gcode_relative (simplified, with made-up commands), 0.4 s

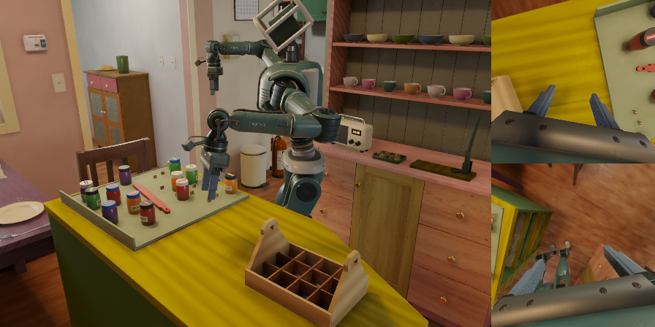R 399 -310 302, 0 0 -100, 0 -100 0, 110. L 266 600 165, 16 13 -98, 42 -91 -5, 66. Base. Camera 54 1612 624, 9 -93 -34, -100 -10 -1

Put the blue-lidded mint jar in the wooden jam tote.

T2 G91 G1 X56.9 Y-76.0 Z-8.4 A-0.1 B-0.1 C-7.0 S65.9
